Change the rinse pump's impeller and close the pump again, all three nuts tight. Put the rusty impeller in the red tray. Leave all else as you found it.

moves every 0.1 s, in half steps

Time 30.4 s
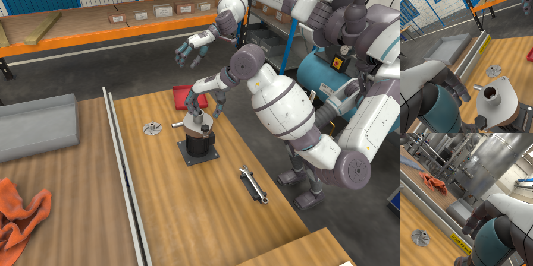C543 R488639523456589489424457451046t521525653i530591654m505591655e567588650 L508637430500600500596500471047t522476653i530409655m506409654e612651378

L499546501
L501536499500500503500
R500500500 L500520500
hold
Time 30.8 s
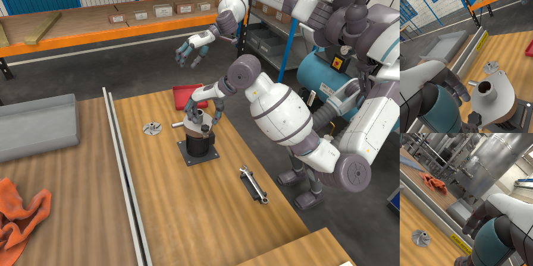C543 R488639522456589489424457451046t521525653i530591654m505591655e567588650 L508645430500600500596500471047t522476653i530409655m506409654e615655379

hold
hold
L504520498t500497500i500505500m500503500
L507540498500498500500t500498500i500503500m500501500
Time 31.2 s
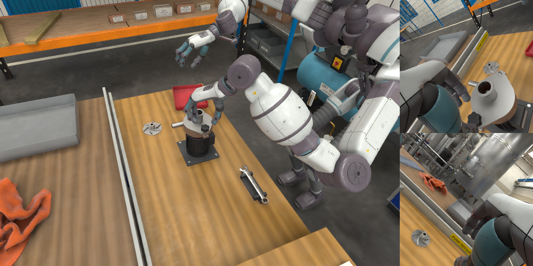C543 R488639522456589489424457451046t521525653i530591654m505591655e567588650 L508646430499600500596501471045t522475653i530410655m506409654e616655379

L506548500t500490498i500507498m500503499
L501538499t500498500i500503500m500502500
L500524500t500497500i500505500m500505500
L500510500500498500500t500499501
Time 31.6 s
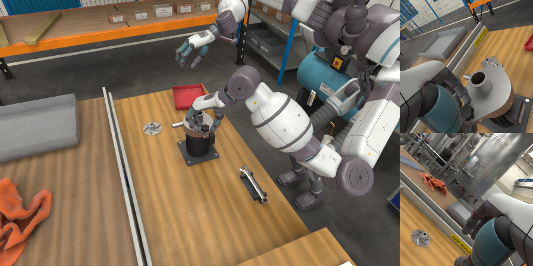C543 R488639522456589489424457451046t521525653i530591654m505591655e567588650 L508654430500600500596500472036t522470653i530415654m506412654e619660379

Lt500497500i500505500m500505500
Lt500496500i500505500m500505500
Lt500496500i500505500m500505500
L500500500500494500500t500496500i501500500m500505500
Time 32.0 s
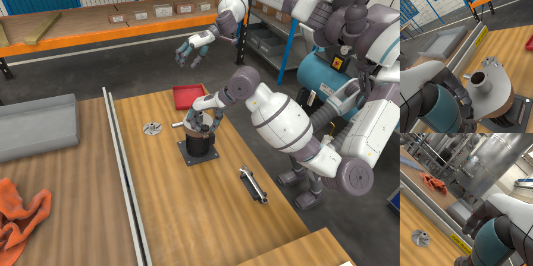C543 R488639522456589489424457451046t521525653i530591654m505591655e567588650 L508654430500600500596500473028t522467653i530420655m506418654e619660379

L500500500500464500500t500496500i500499500m500505500
L499500501499430499500t500501500m500505500
L497500503499412499500t500494498i499507498m500501499
L497500503499408499500t501486496i500513497m500504498
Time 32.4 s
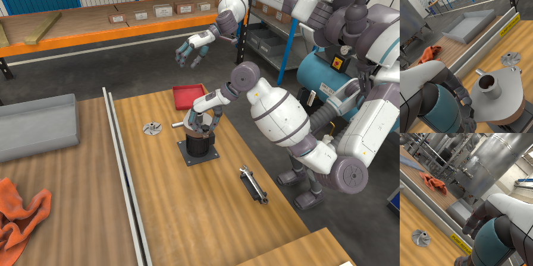C543 R488639522456589489424457451046t521525653i530591654m505591655e567588650 L508654430500600500599500514024t521465653i530420655m506422655e616662383

L499500501497406500500t502477493i500517495m500506497
L499498501497410500500t503478494m500507497e446492545
L497498503497428500500i499515495m500508497e456442495
L497498503497448500500t505479494e469384442
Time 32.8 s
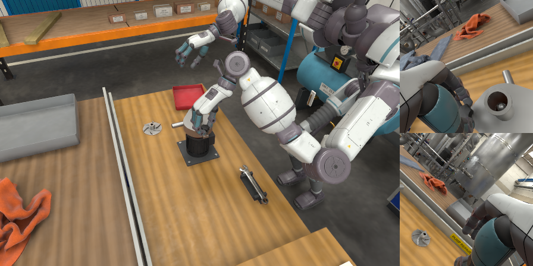C543 R488639522456589489424457451046t521525653i530591654m505591655e567588650 L508654430500600501576500564020t519462652i531422655m506421654e607658389

L499498499499458499500e475350426
L500498497501460499500i499515495e476350443
L499498499501458499500e473354465
L499498499500454500500e468354482
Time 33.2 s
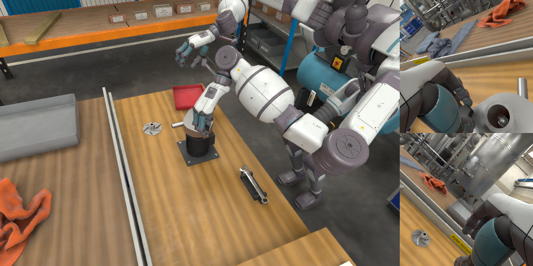C543 R488639522456589489424457451046t521525653i530591654m505591655e567588650 L507654430500600500549500587020t520463653i530422655m505422654e602628377

L500498497500450500500t506481494i499514495m501507497e465362500
L500498497501446499500t506479494i499515495m501508497e464374516
L499498499501434499500e458372535
L499498499501424499500t504478493e456374549
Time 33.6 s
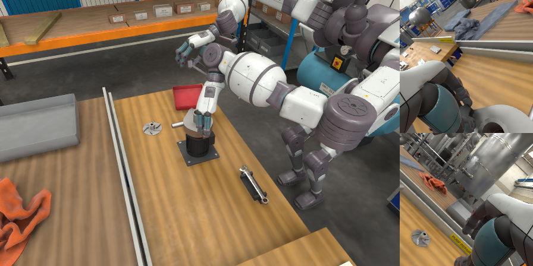C543 R488639522456589489424457451046t521525653i530591654m505591655e567588650 L507654430500600500511500599020t521463653i530422655m506422654e594601380

L500496497499442499500e468416541
hold
Lt504480494m500506497
L500498497500500500500t504479494
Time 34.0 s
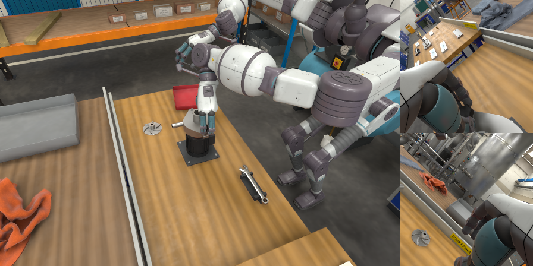C543 R488639523456589489424457451046t521525653i530591654m505591655e567588650 L507654429500600500485500599020t522463653i530422654m506423654e590590385

Lt504478493m500507497
L499498499500502500500t503481494i500513496m501505498
L491498489500514500500t501492498i500505498m500502499e508472494
L482498475500530500500t500501500i500499500m500499500e519438488
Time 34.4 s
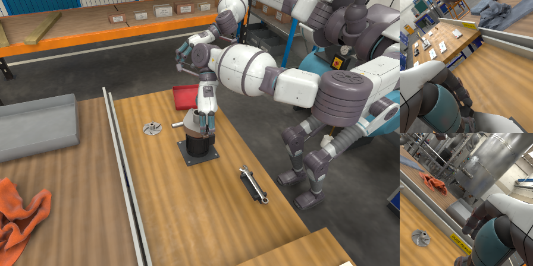C543 R488639522456589489424457451046t521525653i530591654m505591655e567588650 L507654429500600500488500599021t520465653i530424654m506423654e590588385

L477498463500538500500e525430482
L478500456500542500500i500495501m500498500e534454471
L489502458500542500500t500494499m500498501
L501502463500542500500t497494498i500497500m500497500
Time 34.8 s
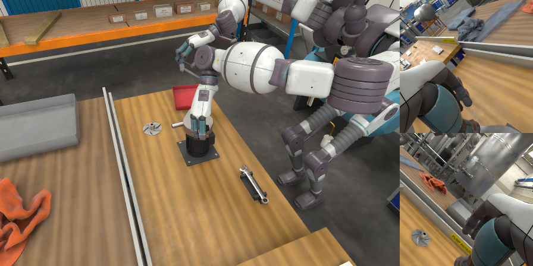C543 R488639523456589489424457451046t521525653i530591654m505591655e567588650 L502654422501600500516500599029t527470654i530421654m505422654e596578381

R503498497501500501500 L516502474501542501500t494499498i500494500m500494500
L523502489500544503500t491502499m500494500
L526500504499544501500t490506500i500496500
L524502519500544500500t491509501
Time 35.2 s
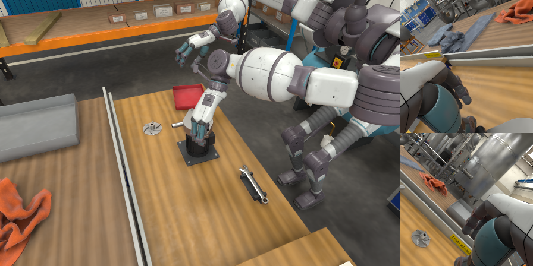C543 R488639522456589489425457451046t521525653i530591654m505591655e567588650 L506653418500600500543500590027t522463651i530416654m505416654e605578371

L514504532500544500500t494511502
R499502501 L505502537500544500500t499510502
L493502537500542500500
L484500536501540501500t504504501
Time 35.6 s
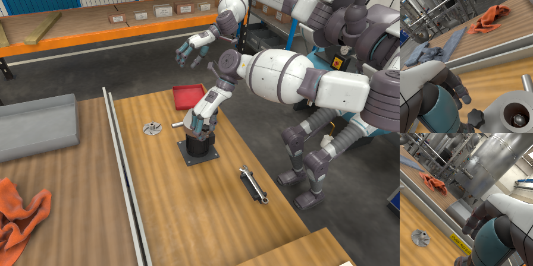C543 R488639522456589490425457451046t521525653i530591654m505591655e567588650 L507654425500600499569500573038t515474653i530415654m505415654e609579368

L473500530501540501500t505501501
L467500522501540501500t506498501
L465500509501540501500t507495500e504506496
L464500498501540501500t506491499e511504491
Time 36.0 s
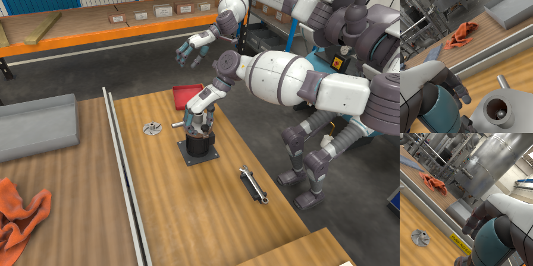C543 R488639522456589490424457451046t521525653i530591654m505591655e567588650 L501654430500600499587500550046t520481654i530415654m505415654e610580367

L471500485501540501500t504488499e518508483
R499502499 L479502476501540501500t499486498e526510477
L494502471501540501500t495487498
L505502470501540501500
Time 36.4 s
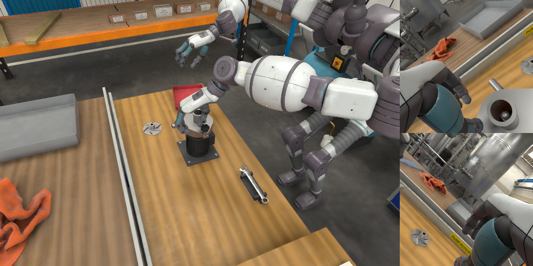C543 R488639523456589489424457451046t521525653i530591654m505591655e567588650 L497654428500600500597500523031t533466653i530415654m505415654e613581364

L520502475500534500500t489498500
L530504484500528500500t488505501
L534504498500518500500t490511502
L533504511t494514502e521496486
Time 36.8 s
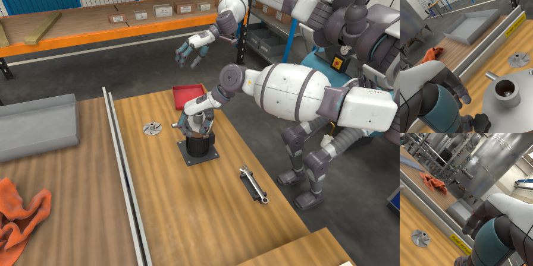C543 R488639522456589489425457451046t521525653i530591654m505591655e567588650 L502654424500600499600500503025t518461651i530415654m505415654e621583359

L525502520t498512502
L516500527t502510502
L504500531501500499500t505506501
L492500530t506502501
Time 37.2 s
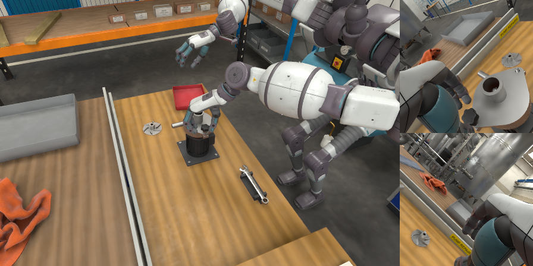C543 R488639522456589490425457451046t521525653i530591654m505591655e567588650 L505654429500600499600500502039t514474653i530415654m505415654e621582359

L480502525t507498500
L471502517t507495500
L468502503t506490500
L467502492t503487499e486498509
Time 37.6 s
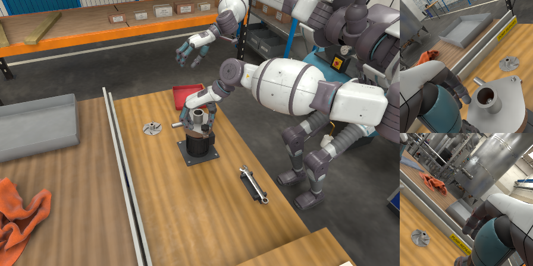C543 R488639523456589490424457451046t521525653i530591654m505591655e567588650 L501653434500600500600500502046t524482654i530415654m505415654e616583362

L472502477t500485499e493500505
L480502468t495486498e501502499
L494504462t492490498e515502489
L506504460t489496499
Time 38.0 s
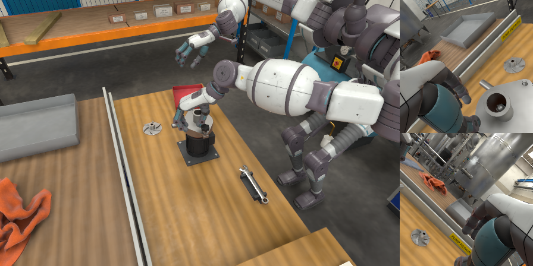C543 R488639523456589489424457451046t521525653i530591654m505591655e567588650 L497653430500600500600500503026t529461652i530415654m505415654e615582362

L519504466t489503500
L530504479t491508501
L532504494t494511502
L532502507t498512502
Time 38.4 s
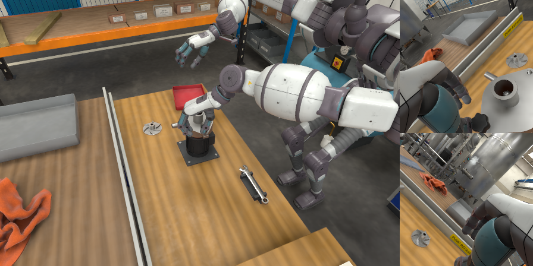C543 R488639522456589490425457451046t521525653i530591654m505591655e567588650 L502653425500600500600500502028t517463651i530415654m505415654e621583359

L534500519t501510502
L536500532t503508501e510492495
L525500526t505505501
L512500511t504500500
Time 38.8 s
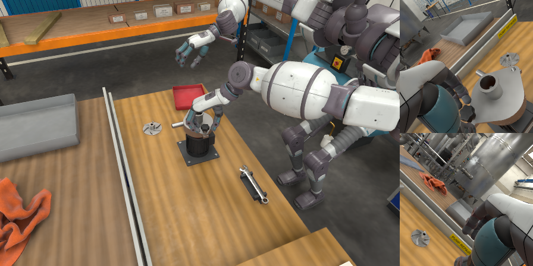C543 R488639522456589489425457451046t521525653i530591654m505591655e567588650 L508653430500600500600500502038t518473653i530415654m505415654e623582358

Lt503497500
Lt502496500
L499500499
hold
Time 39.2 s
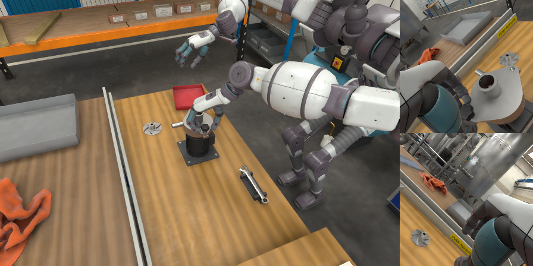C543 R488639522456589490424457451046t521525653i530591654m505591655e567588650 L508654430500600500600500502035t521470653i530415654m505415654e623582358

L495500509500506500500
L486500530500522500500
L474502544500534500500
L461502540500540500500e464504522
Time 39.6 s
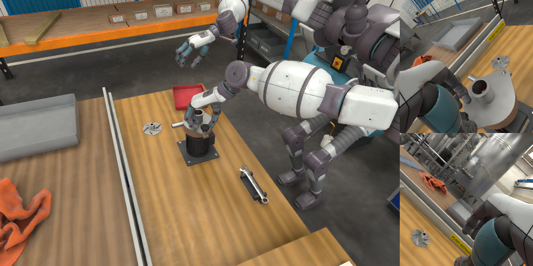C543 R488639522456589490424457451046t521525653i530591654m505591655e567588650 L506654435500600500599500489034t521470653i530415654m505415654e620583360

L452500524501538501500e468502520
L450496498501534501500
L460498475501526501500
L475500459501514501500
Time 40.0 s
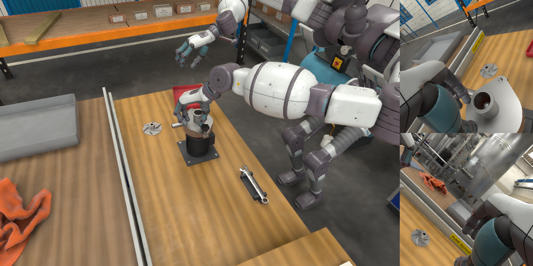C543 R488639522456589490424457451046t521525653i530591654m505591655e567588650 L497653437500600500594500467034t522469653i530415654m505415654e614585363

L496502453
L523500462500500500500
L540500477
L542500489t500505500e536496478
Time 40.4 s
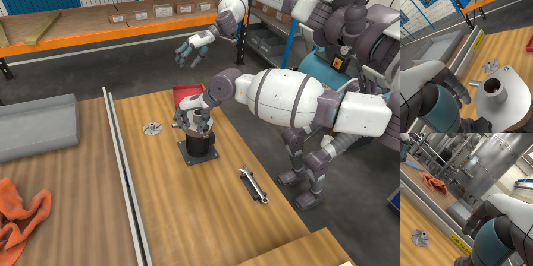C543 R488639522456589490424457451046t521525653i530591654m505591655e567588650 L498654428500600500593500463029t519464652i530415654m505415654e619586359

L537500501t502507501e527492484
L530500514t504507501e515490492
L524500524t506505501
L514502532t508502501
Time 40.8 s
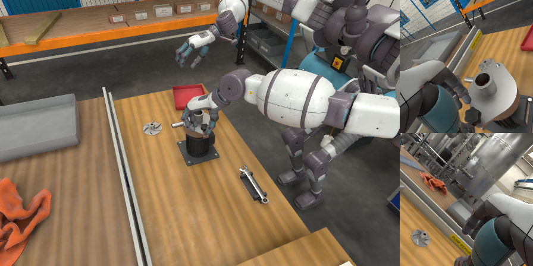C543 R488639522456589490424457451046t521525653i530591654m505591655e567588650 L505654429500600500593500463038t517474653i530415654m505415654e623585357

L503500535t508499501
L492500533t507495500
L480500525t504492499
L473502516t500492499
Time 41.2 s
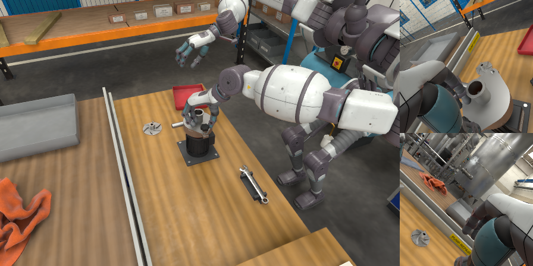C543 R488639522456589490424457451046t521525653i530591654m505591655e567588650 L504653435500600500593500463039t527475654i530415654m505415654e620585359

L471502506t497492499
L473502492t496494500
L478502480t494497500e493500505
L486502471t493500500e500500500
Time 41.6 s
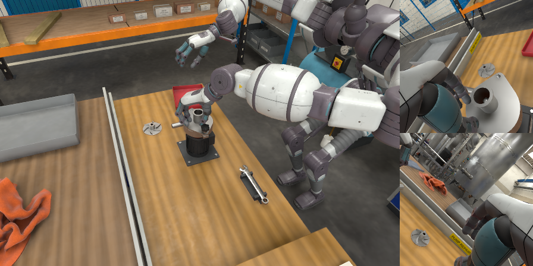C543 R488639523456589490424457451046t521525653i530591654m505591655e567588650 L498653435500600500593500463028t526463653i530415654m505415654e616585362

L497502468t493504500e514502491
L510502468t494507500e521502486
L520502472t496510501
L527502484t499511502
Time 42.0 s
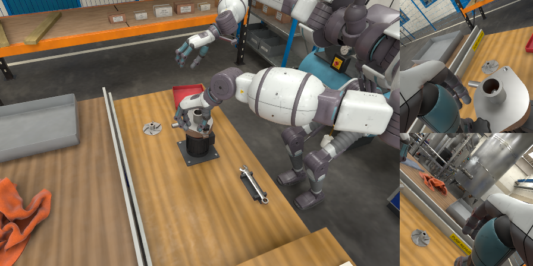C543 R488639522456589490424457451046t521525653i530591654m505591655e567588650 L499653429500600500593500463030t518466652i530415654m505415654e619585359

L531502496t501508501
L529500507t503505501
L523500516
L515500525t504499500
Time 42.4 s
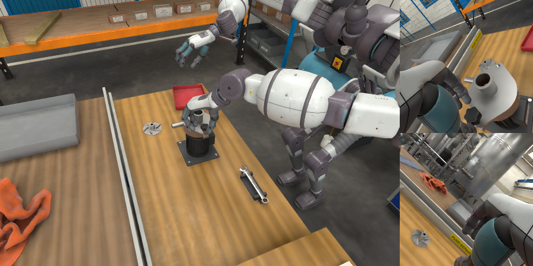C543 R488639522456589489425457451046t521525653i530591654m505591655e567588650 L505653429500600500593500463040t518475654i530415654m505415654e623585357

L506500529t504497500
L495500530t503495500
L487500523t502493500e481494512
L489502512t500492499e486494509
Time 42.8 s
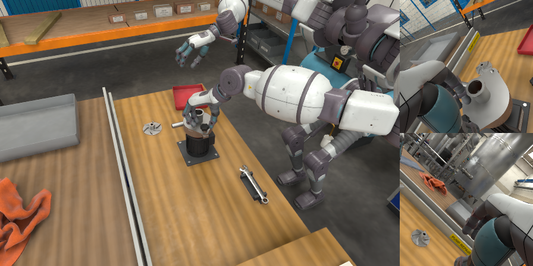C543 R488639522456589490424457451046t521525653i530591654m505591655e567588650 L505653435500600500593500463039t524475654i529416654m505415654e621585359

Lt498492499
Lt496492499i501498501
Lt495493499
Lt494494499
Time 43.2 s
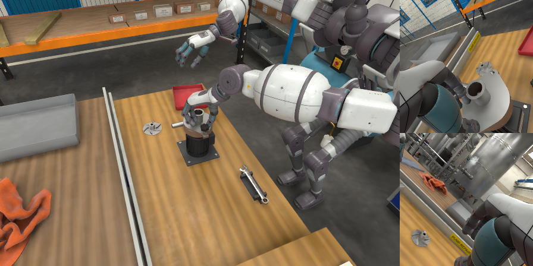C543 R488639522456589490425457451046t521525653i530591654m505591655e567588650 L504653435500600500593500464034t526469654i529414655m505415654e620584359

L489502503t493496498
L478500507t492498499
L470500500t491499499i501501500
L470500489t491501500
